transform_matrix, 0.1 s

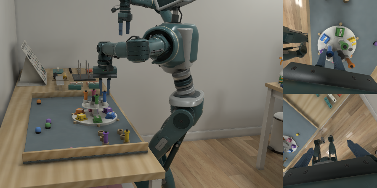R 378 -174 389, 0 0 -100, 0 -100 0, 110. L 275 343 151, 0 0 -100, 89 46 0, 22. Base. Camera -329 1688 557, 29 -92 -27, -95 -31 4
right matrix: 1.000 0.000 0.000 0.378 0.000 -1.000 0.000 -0.174 0.000 0.000 -1.000 0.389; gripper: 0.110
left matrix: -0.458 0.889 -0.002 0.275 0.889 0.458 0.002 0.343 0.003 -0.001 -1.000 0.151; gripper: 0.022
base: 0.000 0.000 0.000

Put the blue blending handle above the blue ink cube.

left matrix: -0.458 0.889 -0.001 0.275 0.889 0.458 0.002 0.343 0.002 0.000 -1.000 0.147; gripper: 0.014
